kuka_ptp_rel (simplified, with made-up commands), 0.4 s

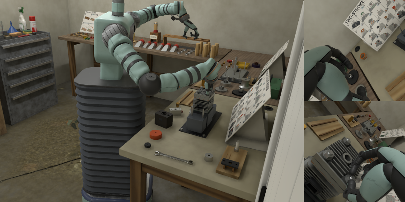R joints 39 54 -30 95 113 -79 -19, 488 -208 183, 3 8 -100, 32 94 9, 2, tips 14 28 90, 20 48 92, 5 37 57. L joints 65 85 -41 129 106 -82 63, 419 220 365, 0 -1 -100, -91 42 0, 25, tips 14 -14 91, 13 -65 92, 5 -37 62. Torso joints 323. Base. Camera 257 -1465 694, -3 91 -41, 100 5 3

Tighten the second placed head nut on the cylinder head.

R: PTP_REL {A1 0.08, A2 -0.11, A3 -0.02, A4 -0.32, A5 0.09, A6 -0.07, A7 -0.17}
R: GRIP(0.1)
R: SET_thumb({thumb_x 0.7, thumb_y 2.1, thumb_z -2.6})
R: SET_index({index_x 0.4, index_y -1.9, index_z -1.9})
R: SET_middle({middle_x 0.0, middle_y 0.0, middle_z -1.2})
L: PTP_REL {A1 0.10, A2 -0.26, A3 -0.12, A4 -0.22, A5 -0.04, A6 -0.15, A7 0.01}
L: GRIP(25.3)
